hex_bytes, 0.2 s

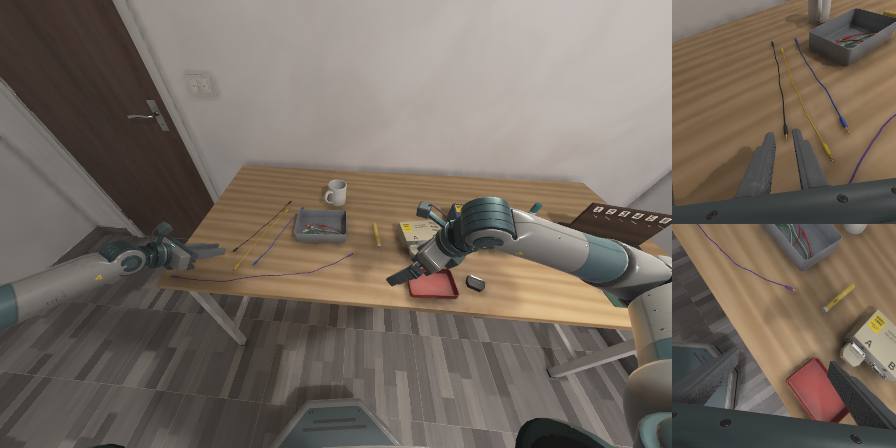R 194 503 345, -22 92 31, 73 -6 68, 128. L -407 612 483, 40 67 63, 85 0 -53, 25. Base. Camera 673, 0 71 70, 100 0 0

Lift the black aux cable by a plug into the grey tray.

80080080080080080000081B80582A7F880D80ECD0800800800
